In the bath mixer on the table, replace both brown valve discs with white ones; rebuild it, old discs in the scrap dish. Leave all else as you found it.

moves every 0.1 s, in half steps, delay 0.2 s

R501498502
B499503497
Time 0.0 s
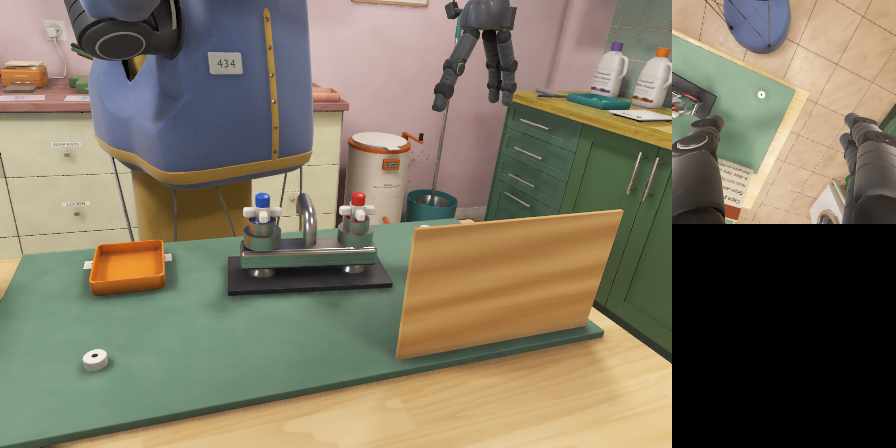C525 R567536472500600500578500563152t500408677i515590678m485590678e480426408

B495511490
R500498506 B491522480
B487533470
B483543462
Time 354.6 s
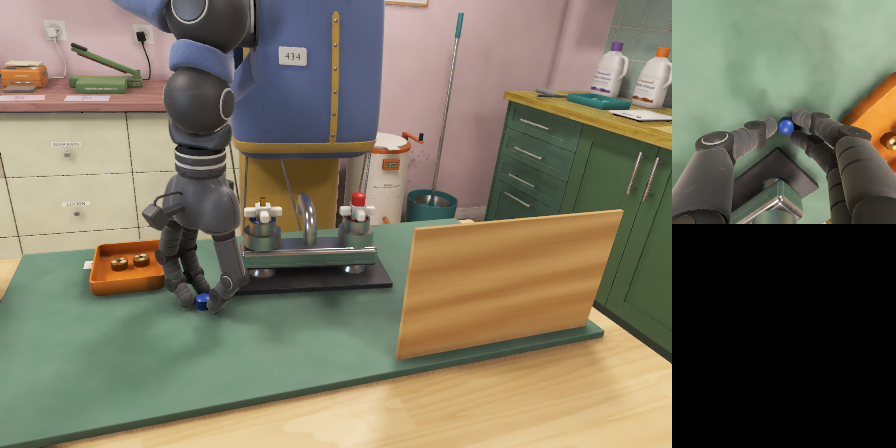C525 R463595388498600501417498555017t500480677i515520678m485519678e378466438

Rt500501500i500496501m500499500
Ri500496500
Rt500506498i500497499m500494498
Rt500518492i500490495m500485494
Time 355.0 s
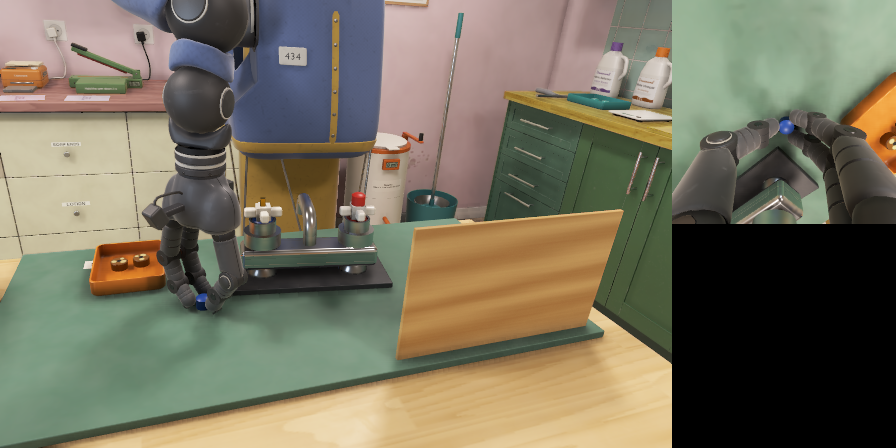C525 R463595388498600501417498555012t500482677i515516679m485516679e378466438

Rt500524489i500485493m500481492
R501494502
R501484502
R503470503t500520491
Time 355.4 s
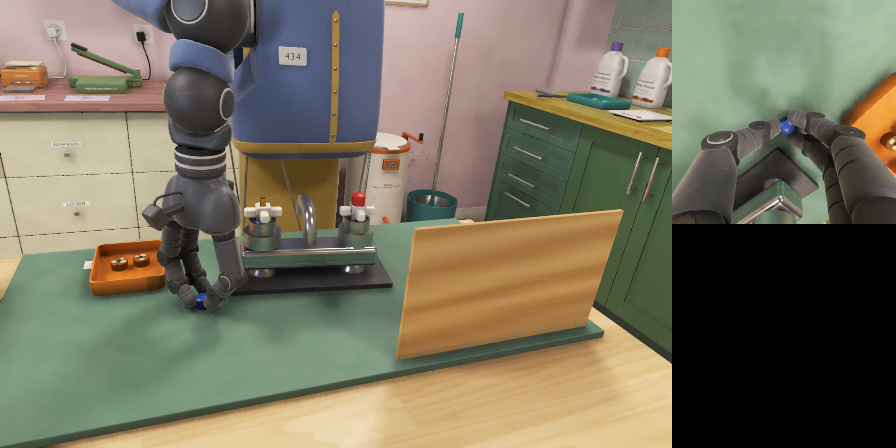C525 R463595388498600501417498555007t500485676i515514677m485515678e378466438

R507448508
R511426513e501464515
R519412523e504454518
R528408537e509454518
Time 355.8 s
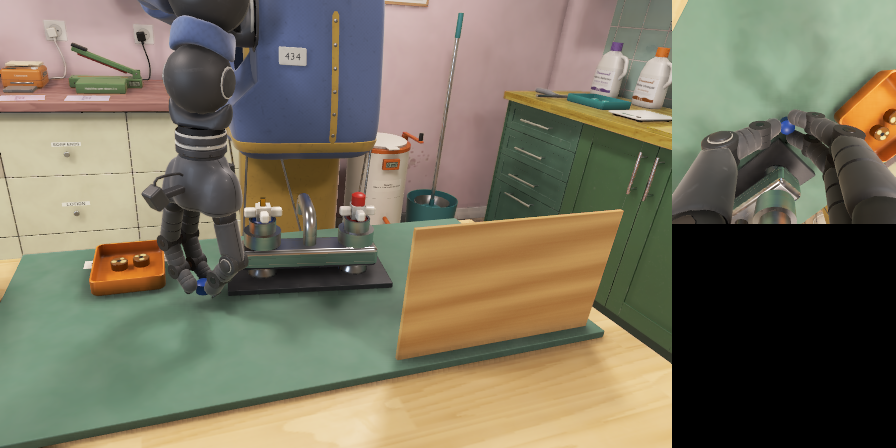C525 R464587389498600501417498555007t500485676i515514677m485515678e377463439

R535412545t500521490i500484493m500481492e511456517
R539416550t500524488i500482492m500478491
R543424554t500527486i500480491m500476489
R547434558t500528485i500479490m500476489
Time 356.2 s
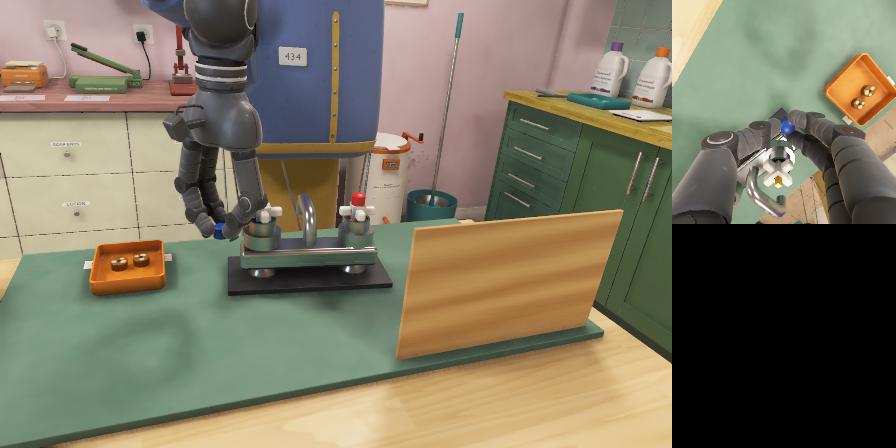C525 R470566398498600501417498555006t500485676i515514677m485514678e379450445

R543456553
R535476543
R523498528
R512510515t500523488i500483492m500479491e507504495
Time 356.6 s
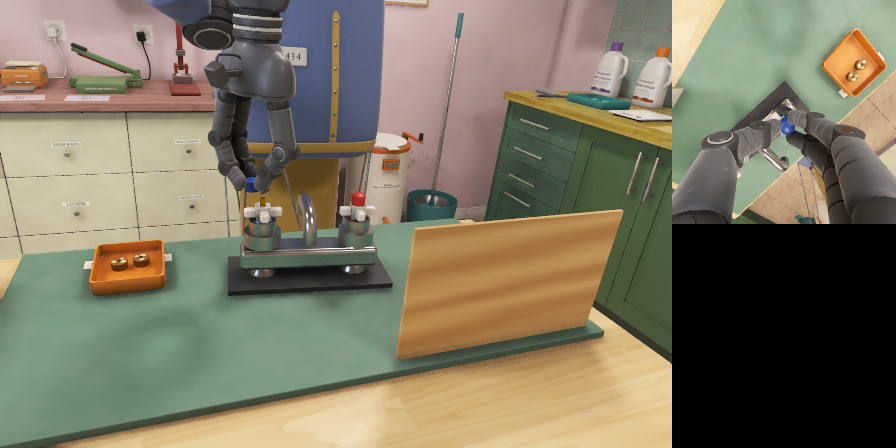C525 R479557408498600501417498555006t500486676i515514677m485514678e382445446

Rt500519491i500486494m500482493
hold
hold
hold
